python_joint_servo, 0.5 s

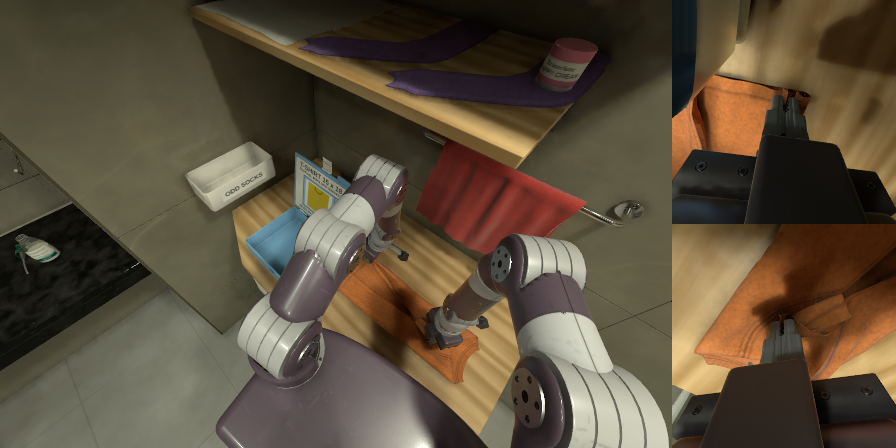R joints -24 44 35 98 -2 2 -110, 351 -59 879, -1 0 -100, 69 72 -1, 3. L joints 1 60 15 89 143 -16 -61, 476 231 875, 4 17 -98, 99 -11 2, 4. Torso joints 840. Base. Head 35 52. Camera 5 44 1709, 50 35 -79, 57 -82 0
right.servo_j([-0.423, 0.769, 0.619, 1.714, -0.035, 0.044, -1.921])
right.gripper.move(0.003)
left.servo_j([0.009, 1.053, 0.267, 1.551, 2.490, -0.288, -1.057])
left.gripper.move(0.004)
torso.move(0.840)
base.move(0.000, 0.000, 0.000)
head.move(0.610, 0.909)

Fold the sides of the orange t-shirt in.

right.servo_j([-0.376, 0.712, 0.560, 1.714, 0.002, 0.160, -1.855])
right.gripper.move(0.000)
left.servo_j([0.008, 1.057, 0.242, 1.550, 2.532, -0.307, -1.100])
left.gripper.move(0.001)
